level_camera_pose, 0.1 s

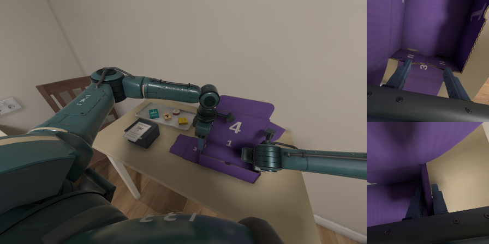R 298 436 299, 36 77 52, 91 -18 -37, 17. L 84 392 351, 2 100 -1, -38 0 -92, 62. Base. Camera 468, 0 63 77, 100 0 0
R574609325536577552591482463017 L521598338502600499462500408062 B500500500

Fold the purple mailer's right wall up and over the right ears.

R575612325540577550590478463000 L520600338501600499462499408062
